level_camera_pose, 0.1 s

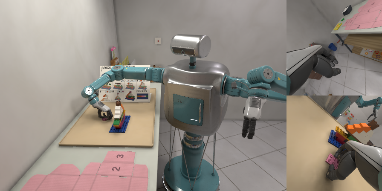R -282 613 1038, 0 100 0, 92 0 -40, 17, tips 17 23 107, 18 65 108, 6 44 72. L 372 417 566, 0 100 0, 47 0 88, 16, tips 15 -31 124, 21 -62 125, 4 -63 126. Base. Camera 617, -2 40 92, 100 5 0
R429653509500600500592500460017t500500500i500500500m500500500 L593604391500600500547500588016t500500500i500500500m500500500 B500500500

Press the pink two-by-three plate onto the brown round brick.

R430649510500600500592500461002t501510496i502487494m500500497 Lt501500500i500501500
